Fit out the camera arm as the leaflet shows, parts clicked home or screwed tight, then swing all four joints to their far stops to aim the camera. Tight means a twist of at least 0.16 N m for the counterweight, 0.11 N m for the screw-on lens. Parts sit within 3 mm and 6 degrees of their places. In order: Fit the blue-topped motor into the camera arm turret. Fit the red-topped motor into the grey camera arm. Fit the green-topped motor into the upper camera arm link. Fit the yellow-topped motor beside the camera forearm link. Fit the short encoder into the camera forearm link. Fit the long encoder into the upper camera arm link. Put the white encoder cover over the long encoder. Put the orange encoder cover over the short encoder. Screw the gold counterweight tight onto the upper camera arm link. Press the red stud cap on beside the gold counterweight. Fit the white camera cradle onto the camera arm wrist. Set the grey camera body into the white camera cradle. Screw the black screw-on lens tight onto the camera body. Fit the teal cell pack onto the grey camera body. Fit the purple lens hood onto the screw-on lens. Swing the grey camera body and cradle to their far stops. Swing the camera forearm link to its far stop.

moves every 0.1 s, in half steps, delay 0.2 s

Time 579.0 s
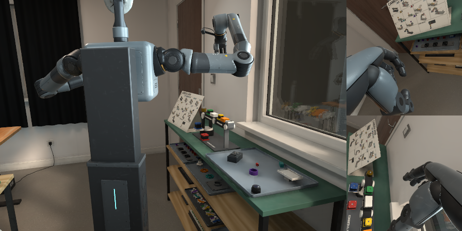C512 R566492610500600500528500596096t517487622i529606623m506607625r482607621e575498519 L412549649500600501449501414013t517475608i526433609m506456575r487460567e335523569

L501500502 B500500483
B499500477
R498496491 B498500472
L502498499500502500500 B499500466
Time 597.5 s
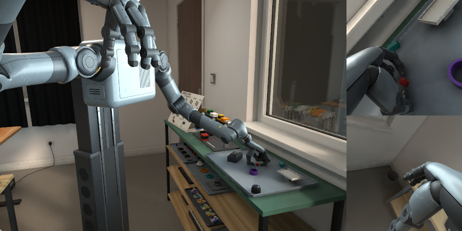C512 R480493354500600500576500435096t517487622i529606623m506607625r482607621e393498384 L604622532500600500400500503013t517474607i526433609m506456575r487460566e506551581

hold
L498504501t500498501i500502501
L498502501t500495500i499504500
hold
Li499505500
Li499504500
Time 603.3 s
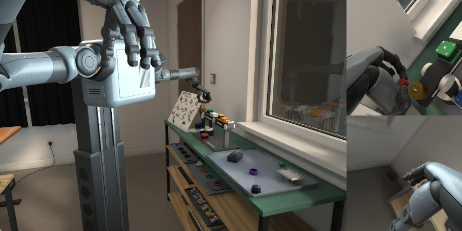C512 R480493354500600500576500435096t517487622i529606623m506607625r482607621e393498384 L556567678500600500400500508002t517467607i525443608m506455563r486457556e473512617

hold
L498500501
hold
hold
L502500499501500494500
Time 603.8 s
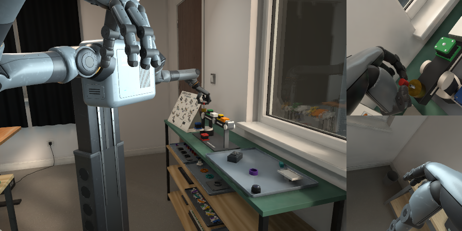C512 R480493354500600500576500435096t517487622i529606623m506607625r482607621e393498384 L556569678500600500400500508002t517467607i525443608m506455563r486457556e474513616

L500502497500500487500
L498504497500500484500
L498502497502500486500
L499500498503500490500
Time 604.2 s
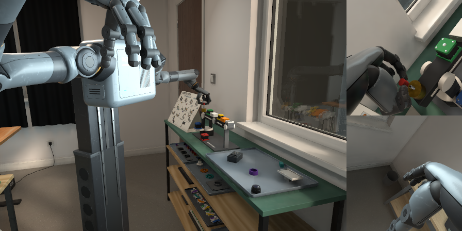C512 R480493354500600500576500435096t517487622i529606623m506607625r482607621e393498384 L556569678506600501400506508002t517467607i525443608m506455563r486457556e472514616

hold
L501500502500500500500
hold
hold
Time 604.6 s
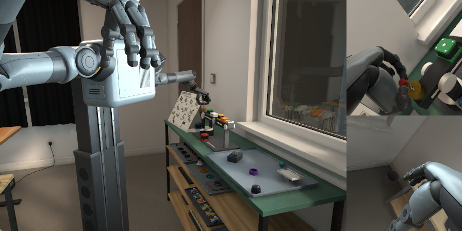C512 R480493354500600500576500435096t517487622i529606623m506607625r482607621e393498384 L556569678511599502401511508002t517467607i525443608m506455563r486457556e469517614

L499512498
L499524498502500499500
L499526498
L500520500
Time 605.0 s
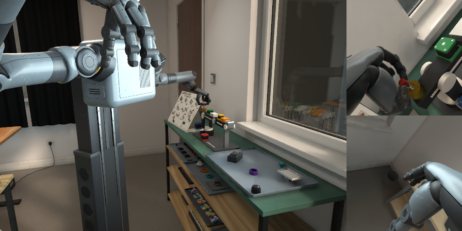C512 R480493354500600500576500435096t517487622i529606623m506607625r482607621e393498384 L556571678511599502401511508002t517467607i525443608m506455563r486457556e470517614

L500512500
hold
hold
Lt501497499i500504498
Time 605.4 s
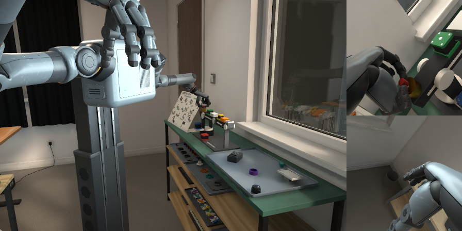C512 R480493354500600500576500435096t517487622i529606623m506607625r482607621e393498384 L556574677512599502401512508001t517467606i525443608m506455563r486457556e470519614

Lt501500500i500501500
L500500500t500501500i500499500
Lt500502500i500498500
Lt500502500i500497500
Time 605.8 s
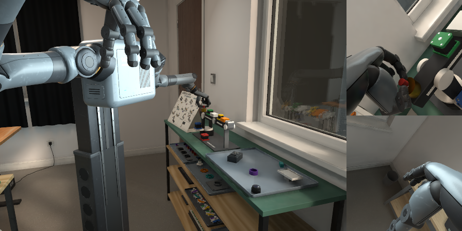C512 R480493354500600500576500435096t517487622i529606623m506607625r482607621e393498384 L556574677512599502401511508003t517468607i525443609m506455563r486457556e470519614

Lt500503500i500497500
Lt500509500i501490500m500501504r500502504
L500498500t500512501i501486500m500502507r500501505
L500484500t501516505i502482503m500502507r500501505
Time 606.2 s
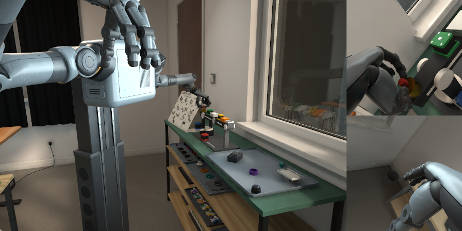C512 R480493354500600500576500435096t517487622i529606623m506607625r482607621e393498384 L556575677512599502401511508007t517471607i525439609m506455564r486457556e470519614

L501466502t500517512i501482511m500500507r500501506e491482505
L506458501500496500500t500516515i501484514e488476507
L513460500498490501500t500510511m500499504r500501504
L526464500497484500500i500496505r500501503
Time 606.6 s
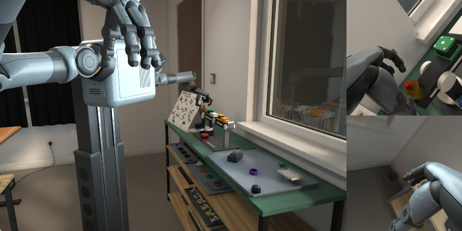C512 R480493354500600500576500435096t517487622i529606623m506607625r482607621e393498384 L556570678512599503401511507035t517489615i527418616m506457572r487459563e469518614

L534470501497478500500
L534476501497476500500
L531480501497480500500e512500503
L521494501498486501500e513512497
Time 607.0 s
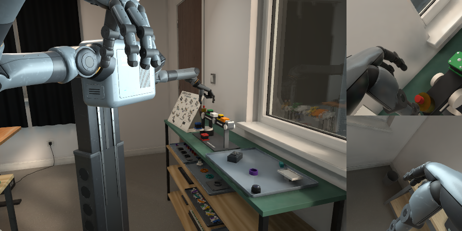C512 R480493354500600500576500435096t517487622i529606623m506607625r482607621e393498384 L562563678511599502401511494046t517496623i527411624m506456575r487460567e469514616

L508510501e511518494
L501512502500498500500
L500506500
hold
